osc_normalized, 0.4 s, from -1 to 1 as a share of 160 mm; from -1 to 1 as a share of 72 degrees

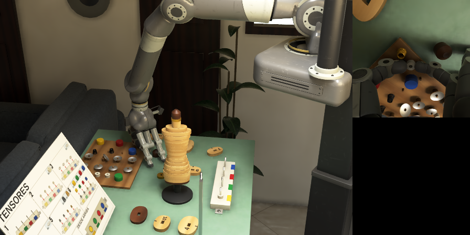R 624 146 13, 1 0 -100, -95 30 -1, 13, tips 0 -20 157, 30 110 169, 0 16 159, -30 114 166. Base. Camera -520 1336 981, 56 -69 -45, -78 -63 -1

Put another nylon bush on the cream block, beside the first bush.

[0.004, 0.003, 0.021, 0.000, 0.000, 0.000, 1.00, 0.000, 0.000, 0.000, 0.000, 0.000, 0.000, 0.000, 0.000, 0.000, 0.000, -0.025, 0.013, 0.000, 0.000, 0.000]
